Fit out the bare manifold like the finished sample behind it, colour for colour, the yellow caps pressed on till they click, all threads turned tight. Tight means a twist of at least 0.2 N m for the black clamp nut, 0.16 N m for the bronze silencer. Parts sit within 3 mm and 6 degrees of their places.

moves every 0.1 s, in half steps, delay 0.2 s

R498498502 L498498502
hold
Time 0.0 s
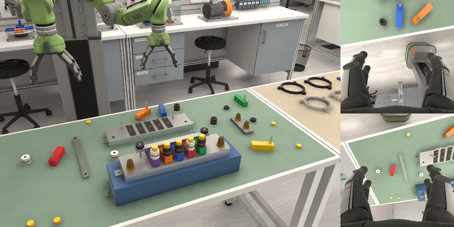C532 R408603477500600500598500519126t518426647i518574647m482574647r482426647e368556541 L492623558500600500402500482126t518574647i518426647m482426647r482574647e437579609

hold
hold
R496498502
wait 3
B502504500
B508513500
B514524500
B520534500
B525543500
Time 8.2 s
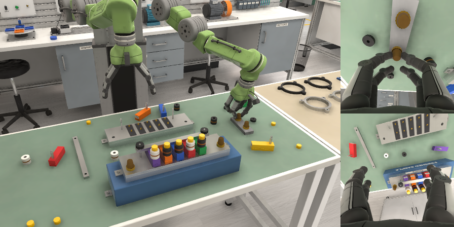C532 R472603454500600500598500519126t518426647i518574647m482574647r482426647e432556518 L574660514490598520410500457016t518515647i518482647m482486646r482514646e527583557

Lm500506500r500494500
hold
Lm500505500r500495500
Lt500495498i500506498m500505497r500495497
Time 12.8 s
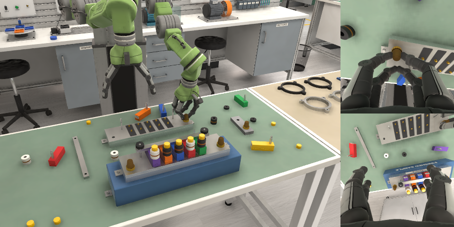C532 R472603454500600500598500519126t518426647i518574647m482574647r482426647e432555518 L518656505490598519412500453013t518513646i518484646m482495646r482505646e502584567

Re502506496 L510502503502598498500e496516496
L512502501502608498500
L512502499502612500500
L510502497502612500500
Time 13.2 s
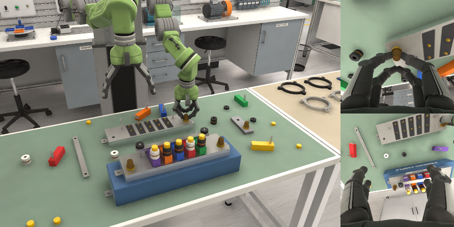C532 R472603454500600500598500519126t518426647i518574647m482574647r482426647e432556518 L520656506500598521400500500013t518513646i518484646m482495646r482505646e500586567

L510502493500612500500
L507502491500612500500
L503502490502612498500
L501502490502612498500
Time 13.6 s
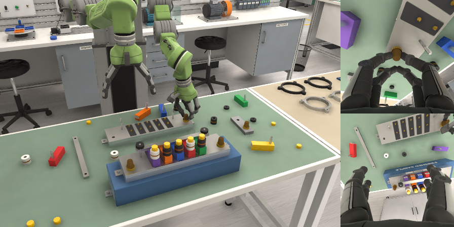C532 R472603454500600500598500519126t518426647i518574647m482574647r482426647e432556518 L524656505518598512441501580013t518513646i518484646m482495646r482505646e498591573

L499502488500612500500
L495502488500612500500
L491502491500612498500
L489502491502612498500
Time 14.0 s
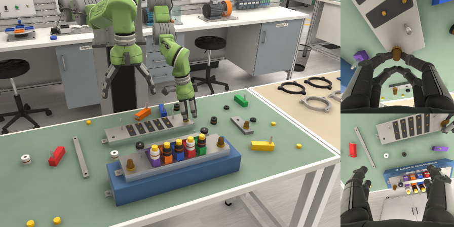C532 R472603454500600500598500519126t518426647i518574647m482574647r482426647e432556518 L525656501521598495519500598013t518513646i518484646m482495646r482505646e496595580

L487502493502612500500
L486502495500610500500
L484502499500612500500
L484502501500612500500
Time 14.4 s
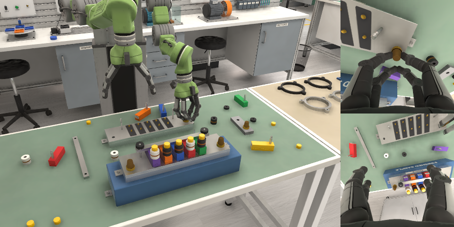C532 R472603454500600500598500519126t518426647i518574647m482574647r482426647e432556518 L523656498511598481586500552013t518513646i518484646m482495646r482505646e496598584

L484502503500612498500
L484502507500612498500
L485502509502610500500
L487502511502610500500
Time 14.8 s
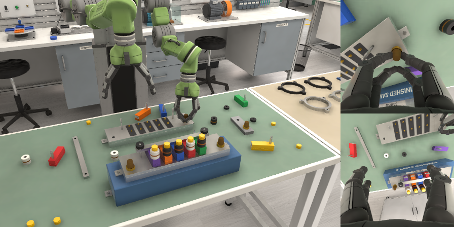C532 R472603454500600500598500519126t518426647i518574647m482574647r482426647e432556518 L519656497494598479596499471013t518513646i518484646m482495646r482505646e497599583

L489502515500610500500
L491502515500606500500
L495502514502592500500
L497502512502574500500
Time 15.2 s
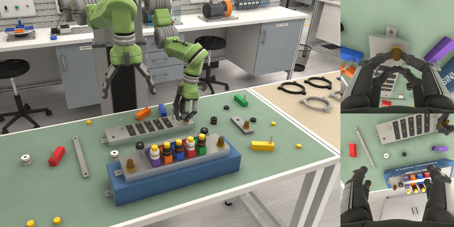C532 R472603454500600500598500519126t518426647i518574647m482574647r482426647e432556518 L516656499481598490544499410013t518513646i518484646m482495646r482505646e500599577

L499502510500558500500
L499502508500542500500
L498502506500524500500
Le503516492
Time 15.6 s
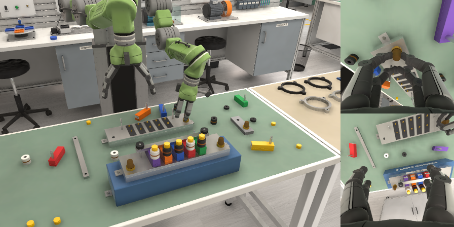C532 R472603454500600500598500519126t518426647i518574647m482574647r482426647e432556518 L516656502479598502487500401013t518513646i518484646m482495646r482505646e501598573

hold
Le502510494
hold
hold
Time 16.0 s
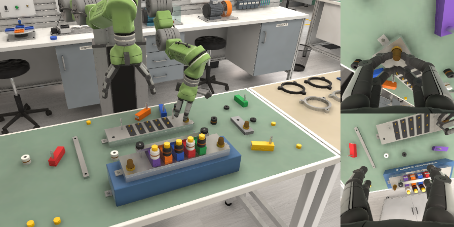C532 R472603454500600500598500519126t518426647i518574647m482574647r482426647e432556518 L516656502479598504477499403013t518513646i518484646m482495646r482505646e502599572

Lt500488494i500518492m500519490r500481490
Lt500496498i500506498m500507497r500493497
Lt500501500i500499500m500499500r500501500
Lt500501500i500499500m500499500r500501500
Lt500502500i500498500m500498500r500502500
Lt500502500i500498500
Lt500506500i500495500m500493500r500507500
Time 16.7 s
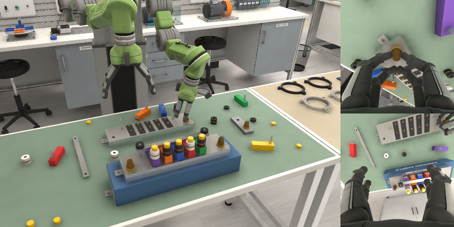C532 R472603454500600500598500519126t518426647i518574647m482574647r482426647e432556518 L516656502479598504477500403017t518515646i518482646m482493647r482507647e502599572

Lt500511500i500490500m500484500r500516500
Lt500508500i500492500
Lt500503500i500496500
Li500501500
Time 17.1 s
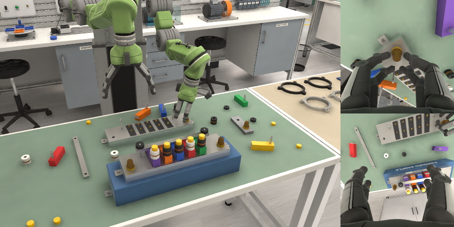C532 R472603454500600500598500519126t518426647i518574647m482574647r482426647e432556518 L516656502479598505477500403027t518520646i518477646m482487647r482513647e502600572

Lt500499500i500503500
R496500502 L498496500
R484504507500502500500 L498484502
R467508512500506500500 L498466502
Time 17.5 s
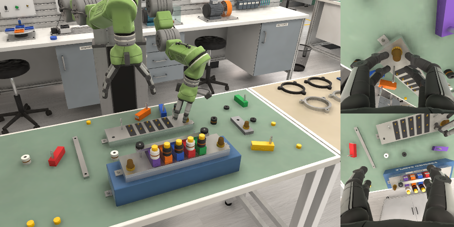C532 R472603454500600500598500519126t518426647i518574647m482574647r482426647e432556518 L516656502479598505477500403034t518524646i518474646m482476647r482523647e502600572

R439518519500512498500 L498440502
R416526524500518500500 L504422500500494500500
R406530529500520500500 L538444493502472500500
R402532529500520500500 L573478487502448500500
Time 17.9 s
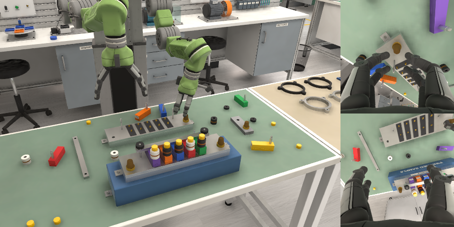C532 R463606456500600500599500512126t518426647i518574647m482574647r482426647e427560521 L516647502479598504478499403032t518524646i518476646m482476647r482524647e502597572

R402534529502522500500 L595498483500436500500
R404534529502522502500 L603508482500432500500
R402534529502520502500 L603512482498430500500
R400534529500520502500 L603510482498430498500
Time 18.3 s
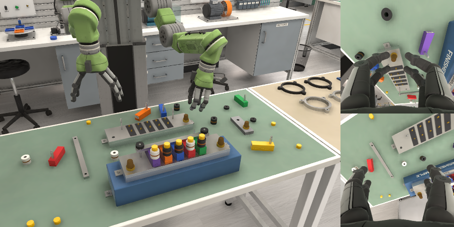C532 R442613463501600500600499496126t518426647i518574647m482574647r482426647e415568531 L532642499479598497516500401032t518524646i518476646m482476647r482524647e507593568

R400534531500522502500 L603508482500432498500
R402532531502522502500 L603510484500432498500
R402532529502520500500 L605510484498430496500
R406532527500520500500 L603510484498432496500
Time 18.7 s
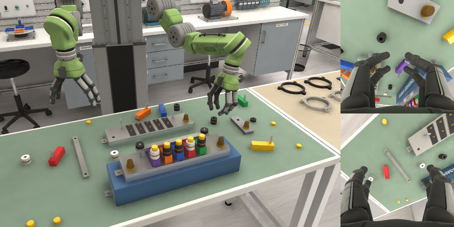C532 R424620468501600499598499482126t518426647i518574647m482574647r482426647e405575542 L552645495481598488558501418032t518524646i518476646m482476647r482524647e517591563

R418530526500518502500 L591512487500442498500
R434524523500514502500 L572512493500454498500
R451516516500510502500 L542514497498472496500
R467508510500506502500 L514514499
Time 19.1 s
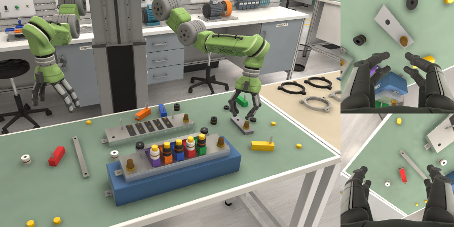C532 R402627475501600500594499467126t518426647i518574647m482574647r482426647e398579550 L576648491490598481591501459032t518524646i518476646m482476647r482524647e527588558

R482504507 L500510500500498498500
L498504500
hold
hold
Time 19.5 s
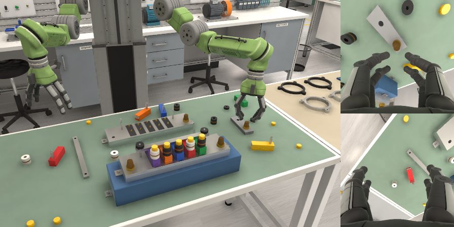C532 R396629476500600500593500463126t518426647i518574647m482574647r482426647e397581553 L580650490493598479594500467032t518524646i518476646m482476647r482524647e529587557

hold
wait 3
R496498502
hold
hold
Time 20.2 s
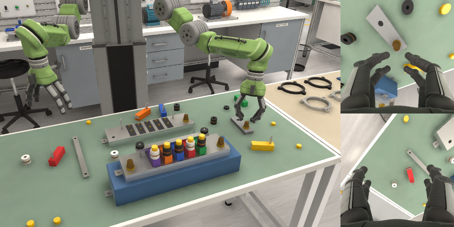C532 R396629476500600500593500463126t518426647i518574647m482574647r482426647e397581553 L580651490493598479594500467032t518524646i518476646m482476647r482524647e529587557

hold
L496510504
L494522506
L496532504
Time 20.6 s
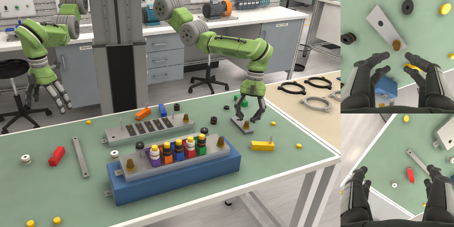C532 R396629476500600500593500463126t518426647i518574647m482574647r482426647e397581553 L580651490493598479594500467032t518524646i518476646m482476647r482524647e529587557

L498534502
L498528502
L498518502
L498508502
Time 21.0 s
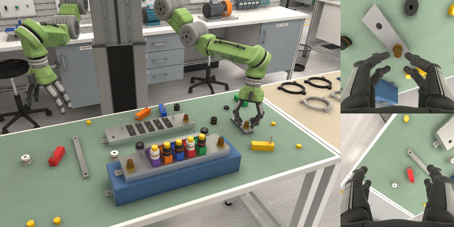C532 R396629476500600500593500463126t518426647i518574647m482574647r482426647e397581553 L579658491493598480594500467032t518524646i518476646m482476647r482524647e529589558

L498504502
L498500502
hold
hold
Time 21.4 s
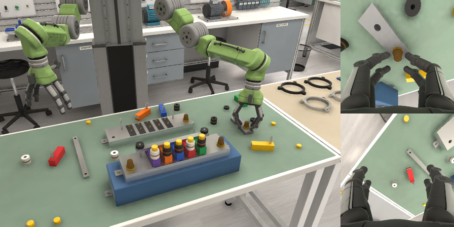C532 R396629476500600500593500463126t518426647i518574647m482574647r482426647e397581553 L579660491493598479594500467032t518524646i518476646m482476647r482524647e529589558

Lt500496500i500504500m500505500r500495500
hold
Lt500496500i500504500m500505500r500495500
Lt500496501i500504501m500506500r500494500
Lt500496501i500504501m500505500r500495500
Lt500495500i500505500m500506500r500494500
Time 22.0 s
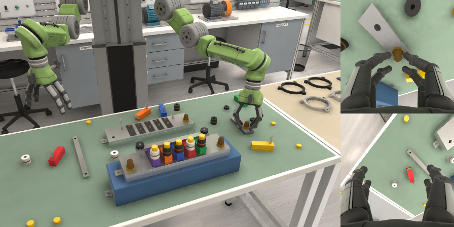C532 R396629476500600500593500463126t518426647i518574647m482574647r482426647e397581553 L579660491493598479594500467026t518520646i518479646m482480647r482520647e529590558

Lt500494500i500506500m500506500r500494500
Lt500498500i500506500m500506500r500494500
Li500501500m500506500r500494500
Li500501499m500506500r500494500
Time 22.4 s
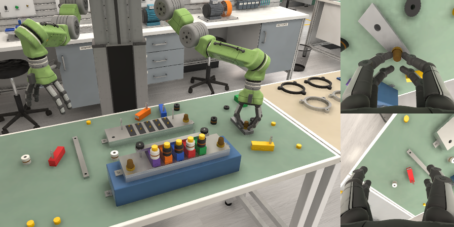C532 R396629476500600500593500463126t518426647i518574647m482574647r482426647e397581553 L580660491493598479594500467017t518516647i518483647m482487647r482513647e529590558

Lt500499499m500506500r500494500
Lt500491497i500513496m500508496r500492496
Lt500485494i500522491m500516491r500484491
Lt500480491i500529487m500523486r500477486
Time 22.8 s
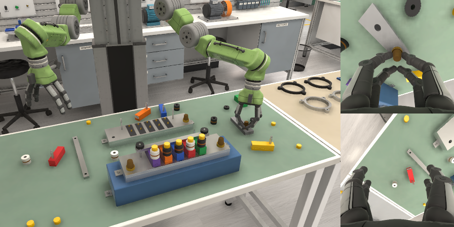C532 R396629476500600500593500463126t518426647i518574647m482574647r482426647e397581553 L579660491493598479594500467017t518516647i518483647m482493647r482507647e529590558

L498494502m500521487r500479487
L498486502m500521487r500479487
L494480500500494500500m500521488r500479488
L486476499500488500500
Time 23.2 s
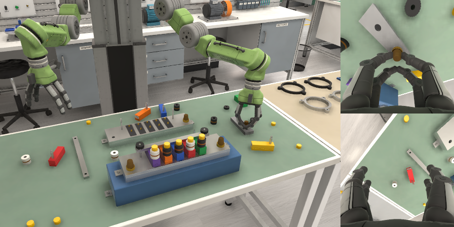C532 R396629476500600500593500463126t518426647i518574647m482574647r482426647e397581553 L579660491493598480594500467013t518514647i518485647m482495645r482505645e529590558

Re500514494 L464478495500470500500e492500503
L435482489500446500500
L411486487500428498500
L403486485500420500500
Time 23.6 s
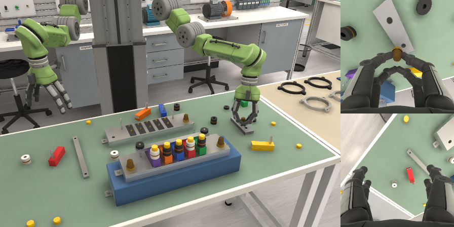C532 R396629476500600500593500463126t518426647i518574647m482574647r482426647e397582552 L574655490496598479599500484013t518514647i518485647m482495645r482505645e526590559

L403484485498416500500
L403486487498416500500
L403488489498416502500
L401488491500416502500
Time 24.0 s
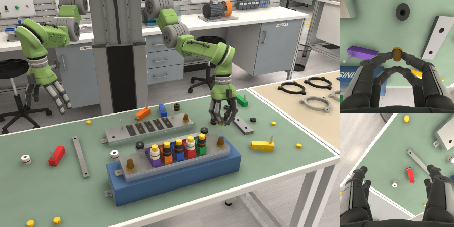C532 R396629476500600500593500463126t518426647i518574647m482574647r482426647e397583552 L554652487510597480590499543013t518514647i518485647m482495645r482505645e510593565

L401488493500416502500
L399488493500414502500
L397486494498414502500
L397486494498416502500
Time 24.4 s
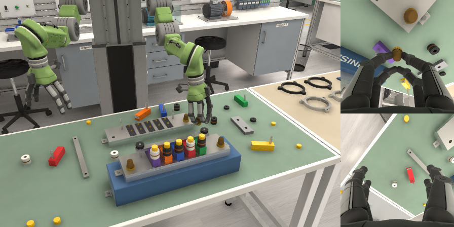C532 R396629476500600500593500463126t518426647i518574647m482574647r482426647e397583552 L532650485520597490548499588013t518514647i518485647m482495645r482505645e501592566

L395486494500416502500
L393486494500416502500
L391486494500414502500
L391486494500414502500
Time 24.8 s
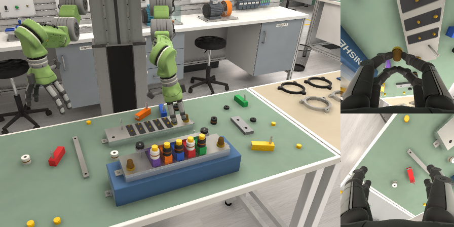C532 R396629476500600500593500463126t518426647i518574647m482574647r482426647e397583552 L510647484523597503486500599013t518514647i518485647m482495645r482505645e495586560

L389486492498414502500
L387486490498416502500
L387486490498416502500
L389486490500414502500
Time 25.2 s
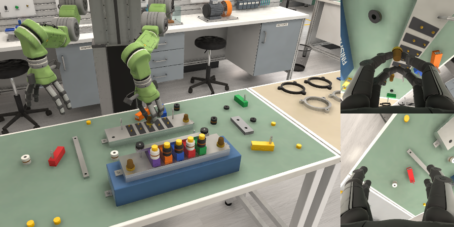C532 R396629476500600500593500463126t518426647i518574647m482574647r482426647e397583552 L485645482517597515430501571013t518514647i518485647m482495645r482505645e488577550

L387488488500414504500
L389494486498416502500
L411516489498434502500
L451546494498462502500
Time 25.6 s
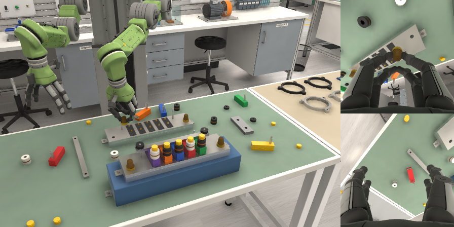C532 R396629476500600500593500463126t518426647i518574647m482574647r482426647e397583552 L463642480506597522403501524013t518514647i518485647m482495645r482505645e479566540

L484554499498484502500
L500538500
L504522502
L502510502
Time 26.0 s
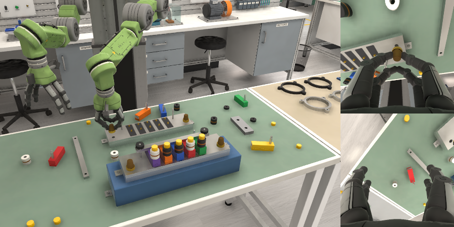C532 R396629476500600500593500463126t518426647i518574647m482574647r482426647e397583552 L449651478499597522400501491013t518514647i518485647m482495645r482505645e474565534

hold
L502500502
hold
R502498502
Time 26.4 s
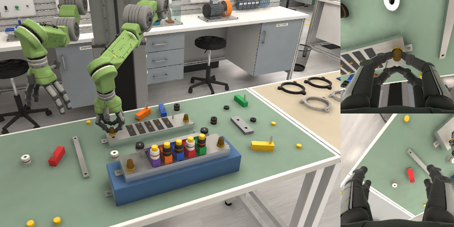C532 R396629476500600500593500463126t518426647i518574647m482574647r482426647e397583552 L450653478498598522400500491013t518514647i518485647m482495645r482505645e474567534

hold
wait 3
L502498504
L504498504
hold
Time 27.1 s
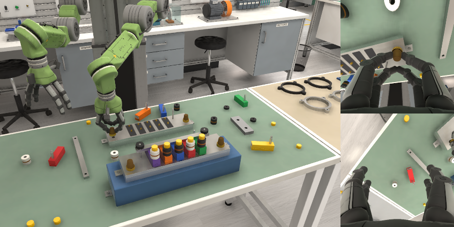C532 R396629476500600500593500463126t518426647i518574647m482574647r482426647e397583552 L450653478498598522400500491013t518514647i518485647m482495645r482505645e474567534

hold
hold
L502500504500498500500
L502502506e502508504
L502504506e502514504
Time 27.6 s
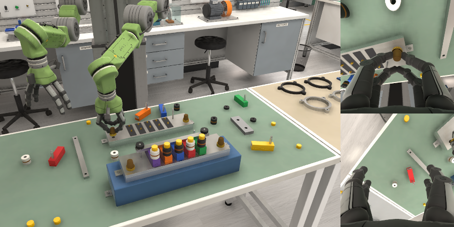C532 R396629476500600500593500463126t518426647i518574647m482574647r482426647e397583552 L450653478498598522400500491013t518514647i518485647m482495645r482505645e475567534

L502504504
L500504502
L500506502
L502506502
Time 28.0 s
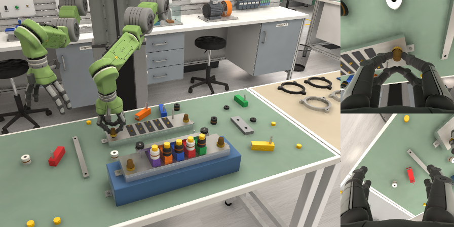C532 R396629476500600500593500463126t518426647i518574647m482574647r482426647e397583552 L450655479498598522400500490013t518514647i518485647m482495645r482505645e475569535

L502504502
hold
hold
hold
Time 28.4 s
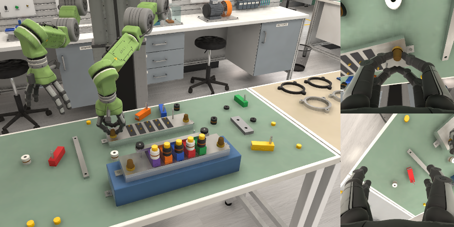C532 R396629476500600500593500463126t518426647i518574647m482574647r482426647e397583552 L450656479498598522400501490013t518514647i518485647m482495645r482505645e475569535

Re500498498 L504502502500520502500e500516502
L508502503500544502500
L510502501500566500500
L512502499500586500500
